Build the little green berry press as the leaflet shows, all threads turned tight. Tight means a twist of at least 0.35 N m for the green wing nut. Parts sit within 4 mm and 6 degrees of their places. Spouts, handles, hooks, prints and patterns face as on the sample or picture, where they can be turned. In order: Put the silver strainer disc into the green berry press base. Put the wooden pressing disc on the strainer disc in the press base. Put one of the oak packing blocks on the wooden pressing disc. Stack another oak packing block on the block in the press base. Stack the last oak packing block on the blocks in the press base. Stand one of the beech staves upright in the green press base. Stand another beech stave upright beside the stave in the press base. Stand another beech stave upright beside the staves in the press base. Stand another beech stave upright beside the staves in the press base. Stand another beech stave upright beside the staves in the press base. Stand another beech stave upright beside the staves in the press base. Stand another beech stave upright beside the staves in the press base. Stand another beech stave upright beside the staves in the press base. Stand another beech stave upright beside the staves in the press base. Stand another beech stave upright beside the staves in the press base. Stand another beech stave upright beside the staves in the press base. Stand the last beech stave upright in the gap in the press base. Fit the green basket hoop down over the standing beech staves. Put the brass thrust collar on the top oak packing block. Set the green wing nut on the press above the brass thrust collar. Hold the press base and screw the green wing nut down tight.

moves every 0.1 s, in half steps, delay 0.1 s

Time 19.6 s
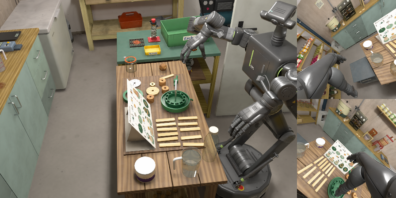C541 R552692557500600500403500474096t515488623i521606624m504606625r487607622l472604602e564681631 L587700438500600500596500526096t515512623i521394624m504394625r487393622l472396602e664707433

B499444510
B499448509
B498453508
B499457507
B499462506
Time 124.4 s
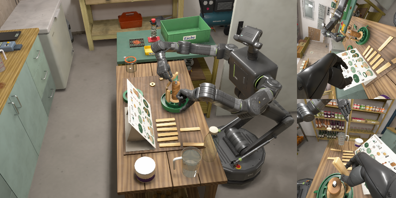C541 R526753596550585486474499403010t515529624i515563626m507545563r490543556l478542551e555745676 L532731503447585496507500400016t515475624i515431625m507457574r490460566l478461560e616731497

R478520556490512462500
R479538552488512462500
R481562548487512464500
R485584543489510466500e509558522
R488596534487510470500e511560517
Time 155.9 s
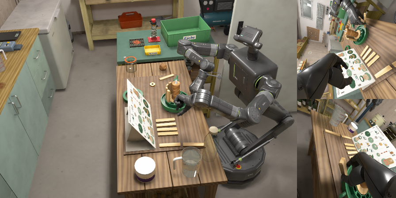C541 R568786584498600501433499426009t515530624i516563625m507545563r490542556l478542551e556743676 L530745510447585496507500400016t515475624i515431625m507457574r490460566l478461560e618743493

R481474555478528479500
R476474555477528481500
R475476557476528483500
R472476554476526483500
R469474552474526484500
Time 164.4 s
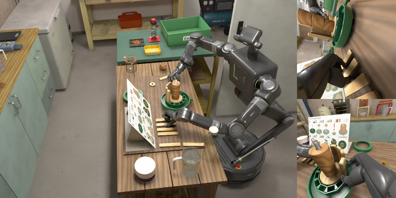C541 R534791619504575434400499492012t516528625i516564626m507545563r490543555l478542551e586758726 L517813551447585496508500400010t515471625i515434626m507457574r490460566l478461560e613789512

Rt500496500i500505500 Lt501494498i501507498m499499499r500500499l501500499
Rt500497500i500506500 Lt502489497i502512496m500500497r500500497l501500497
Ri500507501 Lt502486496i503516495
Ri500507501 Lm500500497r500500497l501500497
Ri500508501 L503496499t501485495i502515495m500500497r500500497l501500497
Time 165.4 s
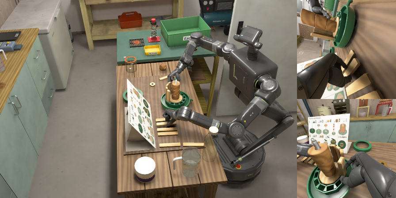C541 R534791620504575434400499492018t515524625i516570625m507545563r490543555l478542551e587758727 L517810551449586495509500400008t515470624i515436625m507456567r490460560l479461554e612788512

R501486526502498501500i499499500m500499503r500499502l500499501 L506462519506482472500m500499498
R501484526i499495500m500499506r500498506l501497503 L507464522507480469500r499498500l500499500
R500486523506494500500i499494500r500499504l500499504 L507468522508480467500
R498488516508490501500t500501500i500496500m499500506r500497504l500499503 L508472520508478467500
R499488510512488502500m499500506r500499505l500499506 L506474519510478467500
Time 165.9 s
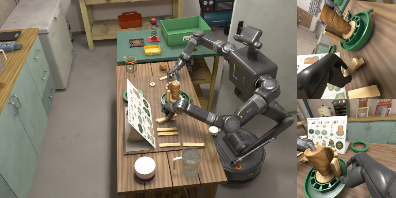C541 R533788626505576436400499490018t515524625i515571626m507543568r490541560l478540553e592755730 L519801556471596493523500403009t515470624i515436625m507456564r490458558l479460553e605779516

R501490503514486503500 L506476519511478468500
R503492499518482504500l501500504 L508476520513478469500
R501494496518482504500r500500502 L508476518513478469500
R502496494518482504500 L508478518515480469500
R501496496518482504500m500500501r500500501e481492487 L507478517517480470500
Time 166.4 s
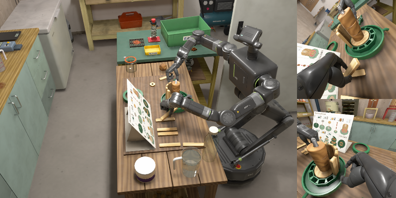C541 R533787628511584447403498477017t515525625i516570626m506543574r490540565l479539559e589754729 L521796561500600500542500409009t515470624i515436625m507456564r490458558l479460553e599772522

R501496496516484503500 L507480515516480472500
R501496496513488505500 L509478516518478473500
R503498497509490503500 L509480516518478473500
R503496497506492502500 L509480516521478471500
R503496499504496501500 L509478516522480474500
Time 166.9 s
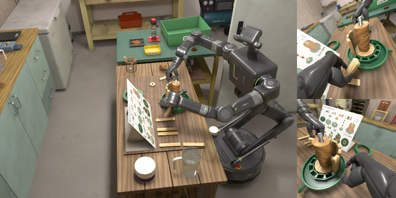C541 R533787628514590459406499465017t515525625i516570626m506543574r490540566l479539560e586753726 L523791566524596517557500418009t515470624i515436625m507456564r490458558l479460553e596769526

L512480515522480474500
L512480515522480474500
L512482515524478475500
L512482515525478477500
L512484515527478478500
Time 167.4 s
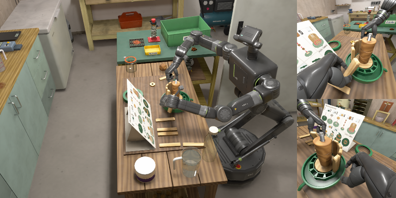C541 R533787628515591461407499463017t515525625i516570626m506543574r490540566l479539560e585753726 L526786572540581543573500431009t515470624i515436625m507456564r490458558l479460553e597772527

L512482515527478478500
L514484514528478480500e515536486
R503498499 L514484515528480480500
L515486516529480483500
L513490517529480483500
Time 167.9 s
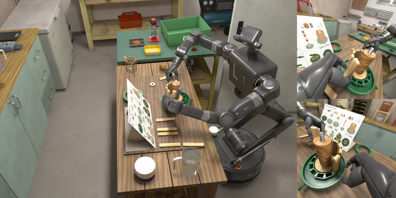C541 R533787628515591461407499463017t515525625i516570626m506543574r490540566l479539560e585753726 L529781577543560567584500446009t515470624i515436625m507455564r490458558l479460553e601781525

L508498518526482486500
L499504521521486488500
L491510524513492494500
L488512521505496498500
L488512515
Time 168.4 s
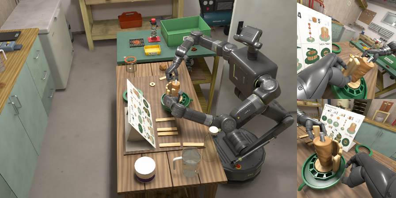C541 R533787628515591461407499463017t515525625i516570626m506543574r490540566l479539560e585753726 L529781582540544581590500456009t515470624i515436625m507455564r490458558l479460553e604788527

L493506508
hold
Lt499493498m500500501l500499500
L503498499
hold
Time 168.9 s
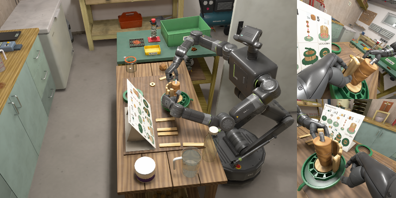C541 R533787628515591461407499463017t515525625i516570626m506543574r490540566l479539560e585753726 L527783584539543581590500457009t515470624i515436625m507455564r490458558l478460553e603788529

hold
L503500499
L501502496t502492498
L501506496
L501508496
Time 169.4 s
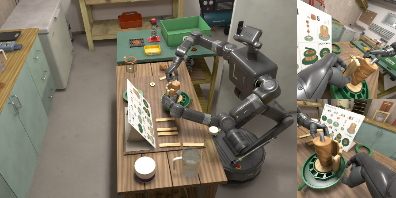C541 R533787628515591461407499463017t515525625i516570626m506543574r490540566l479539560e585753726 L527783584539543581590500457009t513470624i515436625m507456565r490458558l478459553e603788529

L503510499
L503508499
L503506499
L503502499
L503500499
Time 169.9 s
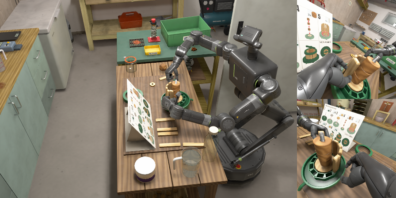C541 R533787628515591461407499463017t515525625i516570626m506543574r490540566l479539560e585753726 L527786584539543581590500457009t515470624i515436625m507456565r490458558l478459553e604789529

hold
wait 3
L503500499499500502500
L503504499
L504510501495500502500
L505516504492500504500
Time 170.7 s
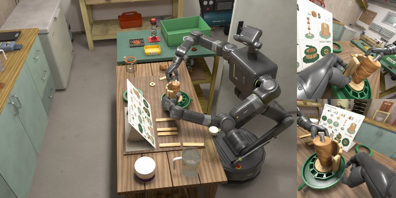C541 R533787628515591461407499463017t515525625i516570626m506543574r490540566l479539560e585753726 L527787584539544581590500457009t515470624i515436625m507456565r490458558l478459553e604790529

L505518504492500506500
L505518504492500504500
L504514501495500502500
L504510501497500503500
hold
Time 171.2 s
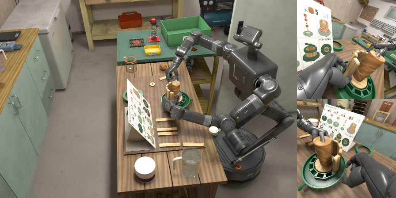C541 R533787628515591461407499463017t515525625i516570626m506543574r490540566l479539560e585753726 L527792585538550578590500457009t515470624i515436625m507456565r490458558l478459553e605791529

hold
Lt499491498i501508498r500500499l501500499
Lt499489498i501510498m500500499r500499498
Lt500488497i502511497m500500498
Lt500486496i502513496l500499499
Lt500485496i502514496m500499499
Lt500484495i502515495r500500499
Lt500485495
Lt500492498i501507498
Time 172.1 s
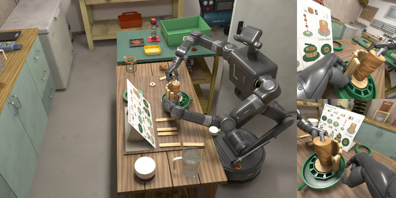C541 R533787628515591461407499463017t515525625i516570626m506543574r490540566l479539560e585753725 L527792585537551578590501457009t515470624i515437625m507455563r490457556l478458551e605791529

Lt500501500i501500500m500501500r500500501
Li500499500
Lt500501500i500498500
Lt500501500i500497500
Lt500502500i500496500
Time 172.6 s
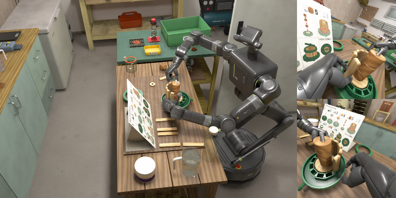C541 R533787628515591461407499463017t515525625i516570626m506543574r490540566l479539560e585753725 L527792585537551578590501457012t516472625i516436625m507456563r490457557l478458551e605791529

Lt500503499i499494500
Lt500503500i499493501r500500499
Lt500502500i499492501
Li499492501
L501496498i499491501
L498496495
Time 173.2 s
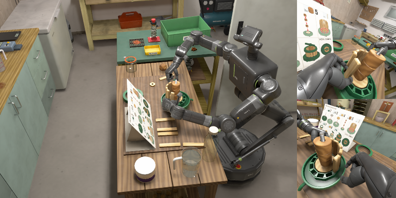C541 R533787628515591461407499463017t515525625i516570626m506543574r490540566l479539560e585753725 L527792585537551578590501457016t515476624i516435625m507456563r490457556l478458551e605791529

L493492485t500499500i499491501
L488486474i499491501
L485482465496502501500
L484480462490506503500i500502500m500500504r500501502l500501501
L486484467485510507500i501505500m500500506r500503504l501502505
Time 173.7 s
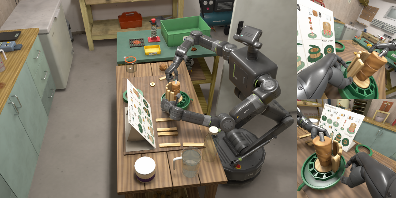C541 R533787628515591461407499463017t515525625i516570626m506543574r490540566l479539560e585753726 L525791580537551577590500456020t516475625i515425626m507456563r490457556l478458551e603788528

L491492478479516512500i501506500m499500507r500502506l500501503
L495498485475520517500m499500506r500500504l501502505
L495500490472522518500m500500502r500500503l500501504
L496502492472522520500m500500502r500500502
L496502492471522522500m500500502r500500502
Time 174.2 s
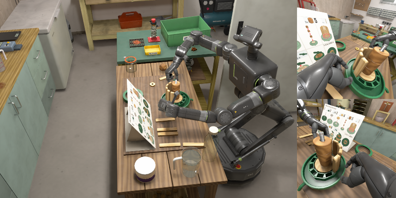C541 R533787628515591461407499463017t515525625i516570626m506543574r490540566l479539560e585753726 L522790574541568561583501444017t516475625i516431626m506456571r490459563l479461557e597775529

L496504492473522522500r500500502l501500501
L498504493473522522500m500500502r500500502
L500504494475522523500
L501504492477522524500
L499504491478520526500
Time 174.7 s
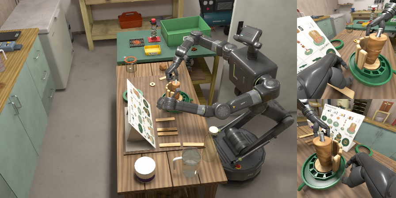C541 R533787628515591461407499463017t515525625i516570626m506543574r490540566l479539560e585753726 L520792572535586536571500429017t516475625i516431626m506456574r490460565l479461559e594767532

L499504491478522526500
L501506490478522526500
L501506492480522527500
L501508490481522529500
L501506490483522530500
